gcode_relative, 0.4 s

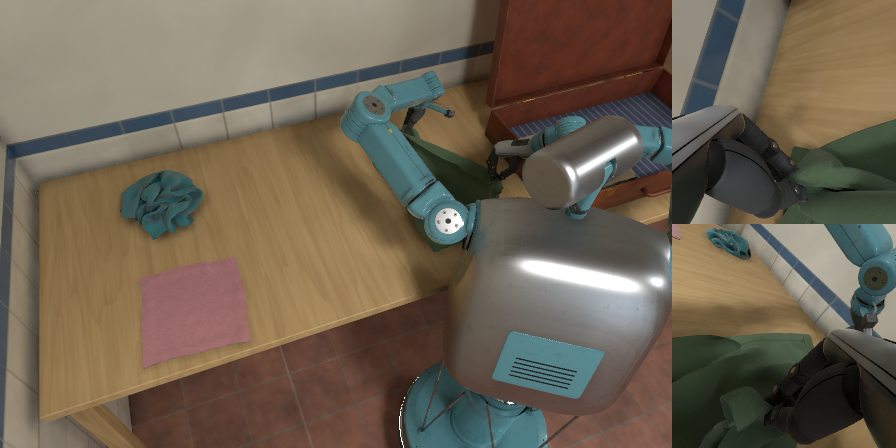R 408 128 138, -11 18 -98, 33 93 14, 0, tips 13 36 124, 21 47 125, 4 47 126. L 609 389 86, -16 25 -95, -98 -12 13, 0, tips 16 -35 125, 21 -49 125, 8 -50 125. Base. Camera -622 302 1115, 61 15 -78, 25 -97 0

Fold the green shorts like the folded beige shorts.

T1 G91 G1 X14.4 Y-15.5 Z-35.3 A0.7 B1.5 C-2.7 S0.0
T2 G91 G1 X6.8 Y-6.1 Z-16.4 A1.8 B1.4 C0.1 S0.0
